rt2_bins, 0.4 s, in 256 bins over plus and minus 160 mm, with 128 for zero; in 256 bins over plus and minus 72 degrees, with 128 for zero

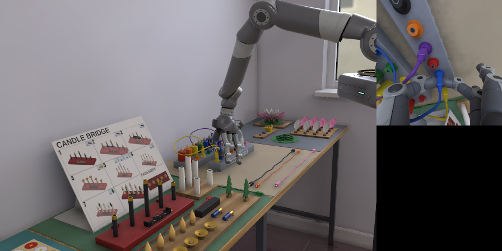R 516 -388 53, 20 14 -97, -43 90 4, 5, tips 0 -15 156, 30 95 176, 0 14 159, -30 95 176. Base. Camera 798 1181 570, -9 -97 -23, -99 10 -4

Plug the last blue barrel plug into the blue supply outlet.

0 128 128 131 128 128 128 255 128 123 131 128 134 124 128 135 134 128 134 125 128 128 128
